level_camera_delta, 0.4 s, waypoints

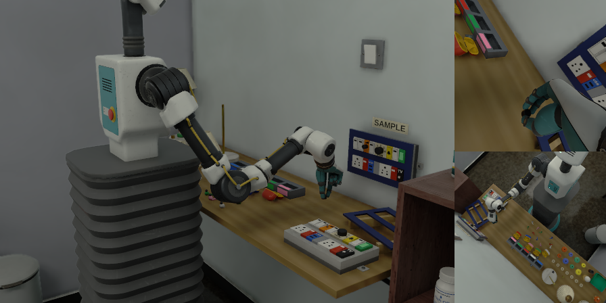R 321 591 1578, 0 100 0, 47 0 88, 9, tips 15 35 124, 24 59 126, 6 59 125, -10 42 56, -22 42 51. Base. Camera 682, 0 27 96, 100 1 0

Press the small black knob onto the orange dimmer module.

R487501397501500500491t501510497i499494498m500495498r501499501l501499500 B500500500
